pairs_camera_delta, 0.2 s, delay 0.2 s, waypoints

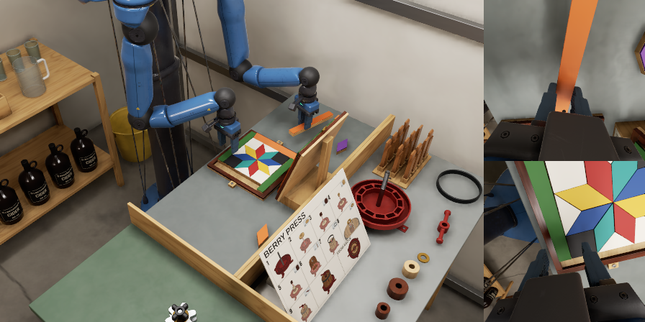R -50 -59 1900, 3 72 69, 72 46 -52, 55. L 250 -150 2004, 1 72 69, 57 57 -59, 26. Base. Camera 1349, 0 -72 -69

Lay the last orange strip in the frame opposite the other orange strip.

R: position x=-20 y=+6 z=-50 rotation rx=-1.4 ry=+7.5 rz=+3.1 grip=+39 | L: position x=-70 y=+34 z=-36 rotation rx=+0.1 ry=+12.1 rz=+12.7 grip=-26 | base forward=-1 left=+0 turn_left=+0.0
